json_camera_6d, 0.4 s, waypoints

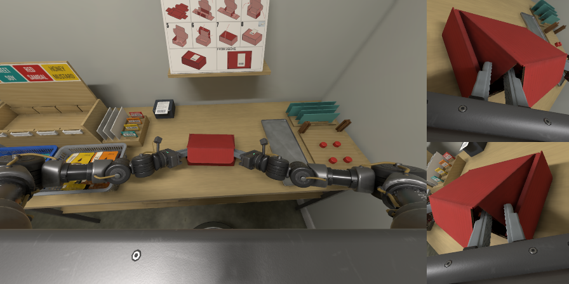R 98 48 681, -68 -24 69, 73 -15 67, 21. L -119 45 684, 70 -22 68, 71 17 -68, 20. Base. Head 0 54. Camera 1533, 0 -59 -81
{"right": {"position": [0.098, 0.048, 0.681], "rotation": [0.058, -0.959, -0.277, 0.731, -0.148, 0.667], "gripper": 0.021}, "left": {"position": [-0.119, 0.045, 0.684], "rotation": [-0.031, -0.962, -0.273, 0.710, 0.171, -0.683], "gripper": 0.020}, "base": [0.000, 0.000, 0.000], "head": [-0.001, 0.943]}

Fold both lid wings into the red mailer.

{"right": {"position": [0.138, 0.054, 0.637], "rotation": [0.007, -0.963, -0.269, 0.716, -0.183, 0.674], "gripper": 0.025}, "left": {"position": [-0.155, 0.044, 0.659], "rotation": [-0.020, -0.978, -0.207, 0.686, 0.137, -0.714], "gripper": 0.026}, "base": [0.000, 0.000, 0.000], "head": [-0.001, 0.943]}
